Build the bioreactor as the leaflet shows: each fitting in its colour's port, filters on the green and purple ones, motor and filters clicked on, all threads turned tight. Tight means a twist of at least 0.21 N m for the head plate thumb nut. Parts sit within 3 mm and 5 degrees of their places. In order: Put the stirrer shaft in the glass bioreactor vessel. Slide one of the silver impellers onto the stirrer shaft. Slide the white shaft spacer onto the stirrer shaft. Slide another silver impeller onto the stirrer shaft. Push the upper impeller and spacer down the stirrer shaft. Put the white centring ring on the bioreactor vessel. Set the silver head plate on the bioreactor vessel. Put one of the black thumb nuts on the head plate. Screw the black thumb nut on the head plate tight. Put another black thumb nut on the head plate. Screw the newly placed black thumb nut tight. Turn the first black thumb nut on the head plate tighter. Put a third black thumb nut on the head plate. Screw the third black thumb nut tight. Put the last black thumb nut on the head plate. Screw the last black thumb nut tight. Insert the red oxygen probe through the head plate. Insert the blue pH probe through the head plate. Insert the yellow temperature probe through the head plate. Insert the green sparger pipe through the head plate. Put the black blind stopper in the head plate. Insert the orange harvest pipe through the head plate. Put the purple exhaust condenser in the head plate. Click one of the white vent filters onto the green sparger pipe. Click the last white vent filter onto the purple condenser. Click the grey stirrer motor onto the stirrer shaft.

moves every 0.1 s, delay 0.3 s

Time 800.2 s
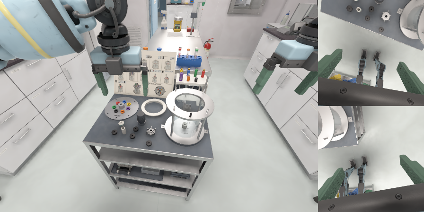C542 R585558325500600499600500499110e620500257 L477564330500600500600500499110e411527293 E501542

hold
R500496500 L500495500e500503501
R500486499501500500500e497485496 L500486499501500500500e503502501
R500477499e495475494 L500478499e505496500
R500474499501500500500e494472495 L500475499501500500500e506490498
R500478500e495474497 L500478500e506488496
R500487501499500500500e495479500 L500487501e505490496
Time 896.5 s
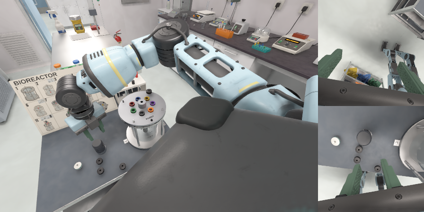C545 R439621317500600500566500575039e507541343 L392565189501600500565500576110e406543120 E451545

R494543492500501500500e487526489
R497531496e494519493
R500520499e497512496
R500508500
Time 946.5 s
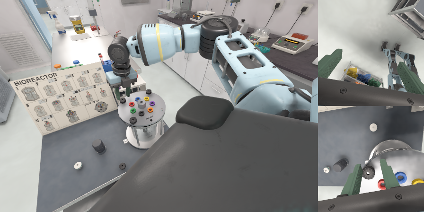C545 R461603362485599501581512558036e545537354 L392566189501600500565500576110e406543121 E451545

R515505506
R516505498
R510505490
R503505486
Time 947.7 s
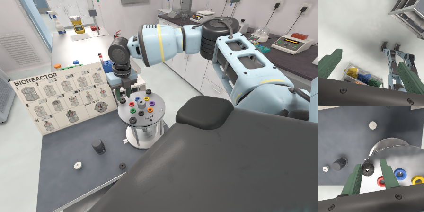C545 R462603362485599501580511558036e545538355 L392566189501600500565500576110e405543121 E451545

R512506492e508500500
R504506486
R495506487
R488505490
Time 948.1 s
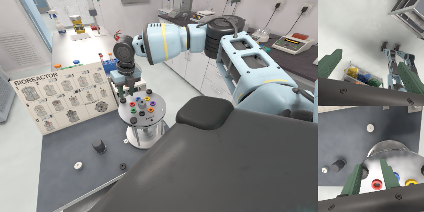C545 R466602363484599501581513558037e550537354 L392565189501600500565500576110e406543120 E451545

R490502494
R494498497499500498500
R496496496499500491500
R496496494498500485500
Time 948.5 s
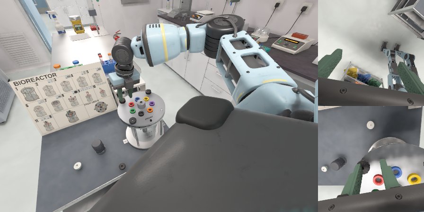C545 R464603360485599502581511558036e547537354 L392566189500600500565500576110e405543121 E451545

R497502495498500489500
R499509498499500495500
R501511500
R501510500500500500477
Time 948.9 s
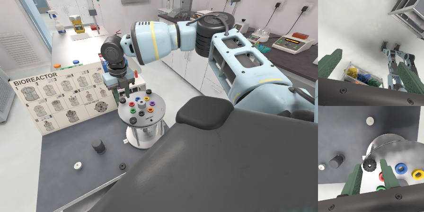C545 R462601358497600500582503558036e539535353 L392566189500600500565500576110e406543120 E451545

R500506500
hold
hold
R500502500500501500500
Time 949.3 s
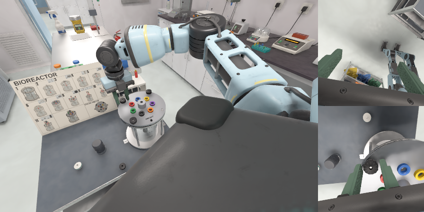C545 R462605357501600498582500558028e536537353 L392566189500600500565500576110e406543120 E451545

R500502500500508500500
R500502500500518500500
R500502500500533500500e499497500
R500502501501547500500
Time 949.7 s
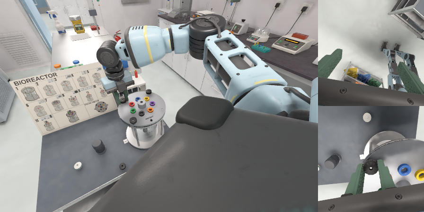C545 R462605357501600499583500556027e536537353 L392566189501600500565500576110e406543120 E451545

R500502500501553500500e499495499
R500502500500554500500
R500502500500554500500
R501502500500552499500e499496499
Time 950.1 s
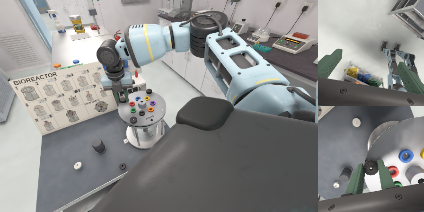C545 R462604357501600499600499506027e537535353 L392565188501600500565500576110e406543120 E451545

R501501500500541499500
R501501501500526500500
R501501500500513500500
R500501500500506500500
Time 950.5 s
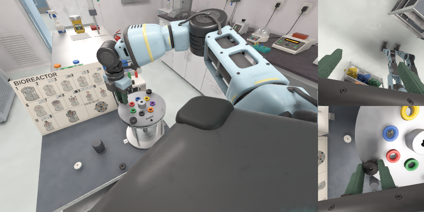C545 R462605357501600499577498436027e536534353 L392566189501600500565500576110e406543120 E451545

R500501500
hold
R501501500500503499500
R501501500500510499500
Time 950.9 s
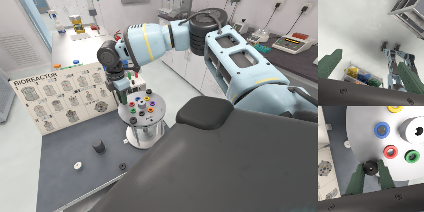C545 R462605357501600499566499425026e536533352 L392565189501600500565500576110e406543120 E451545

R500501500500517500500
R500501500500516500500
R500501500500512500500
R500501500500514500500e500495499
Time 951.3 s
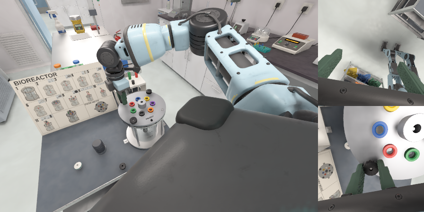C545 R462605357501600499560498420027e536533352 L392566189501600500565500576110e406543120 E451545

R500501500500517500500
R500501500500512499500
hold
R500501500500501500500
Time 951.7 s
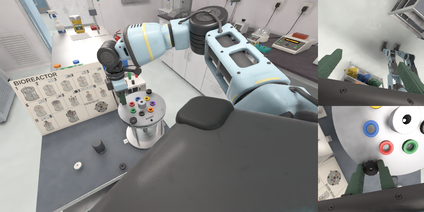C545 R462605357501600499542499409027e536532352 L392565189501600500565500576110e406543120 E451545

hold
R500501500500500500513
hold
R500500500
hold
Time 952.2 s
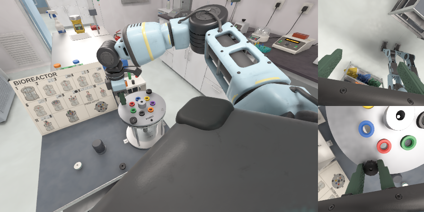C545 R462605357501600499535499406026e536532352 L392565189501600500565500576110e406543120 E451545

hold
hold
R500493500
R498486499500499500500
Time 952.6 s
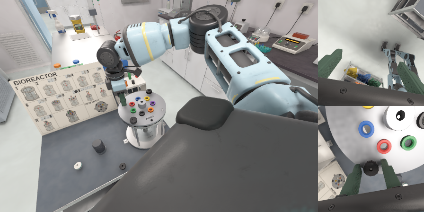C545 R462605357501600499535499406039e536532352 L392565189501600500565500576110e406543120 E451545

R490485489500491500500
R480491478500482500500
R476503468500474500500
R476515462500469500500e474504494
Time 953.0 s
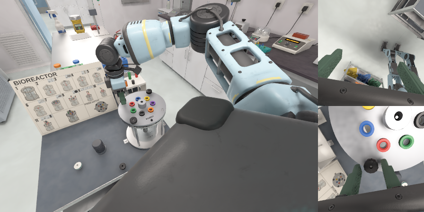C545 R462602357501600499536499407039e536531352 L392565189501600500565500576110e406543120 E451545

R482523459499467500500e476506494
R488526458499467501500
R495530459500467501500
R501533459500467500500
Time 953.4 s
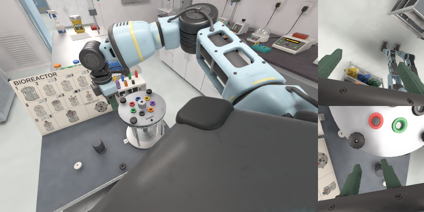C545 R453603344501600500567499425039e527531350 L392565189501600500565500576110e406543120 E451545

R507536459500467500500
R512539460500468501500e488517497
R518542462499470500500e490517497
R521543466499473500500e492520498
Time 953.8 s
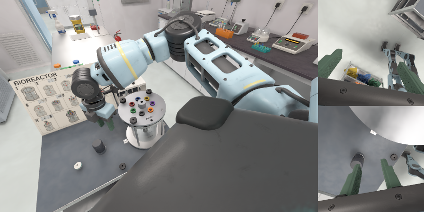C545 R450616326501600500595499468039e518537348 L392565189501600500565500576110e406543120 E451545

R519541474499479500500e493521498
R515538482500486500500
R508526491500493501500
R504517496500497500500
